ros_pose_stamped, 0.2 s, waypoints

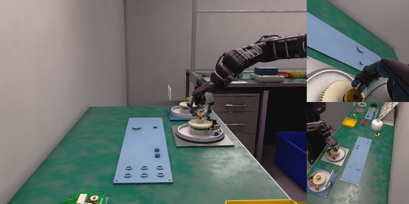R 424 -248 83, 1 0 -100, 98 -21 1, 31, tips 13 17 104, 20 61 105, 5 61 106, -8 34 54, -18 33 48. Base. Camera 446 591 332, 16 -96 -24, -99 -16 -1
pose: {position: {x: 0.4242, y: -0.2484, z: 0.0835}, orientation: {x: 0.777, y: 0.630, z: 0.003, w: 0.002}}
gripper: {position: 0.0313}
thumb: {thumb_x: 0.0126, thumb_y: 0.0170, thumb_z: 0.1044}
index: {index_x: 0.0202, index_y: 0.0608, index_z: 0.1050}
middle: {middle_x: 0.0053, middle_y: 0.0612, middle_z: 0.1056}
ring: {ring_x: -0.0084, ring_y: 0.0338, ring_z: 0.0536}
little: {little_x: -0.0182, little_y: 0.0330, little_z: 0.0477}
base: {forward: 0.0000, left: 0.0000, turn_left: 0.000}

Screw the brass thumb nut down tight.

pose: {position: {x: 0.4237, y: -0.2479, z: 0.0821}, orientation: {x: 0.761, y: 0.648, z: 0.000, w: 0.000}}
thumb: {thumb_x: 0.0128, thumb_y: 0.0171, thumb_z: 0.1044}
index: {index_x: 0.0203, index_y: 0.0603, index_z: 0.1050}
middle: {middle_x: 0.0054, middle_y: 0.0611, middle_z: 0.1056}
ring: {ring_x: -0.0085, ring_y: 0.0338, ring_z: 0.0545}
little: {little_x: -0.0179, little_y: 0.0330, little_z: 0.0484}
base: {forward: 0.0000, left: 0.0001, turn_left: 0.000}
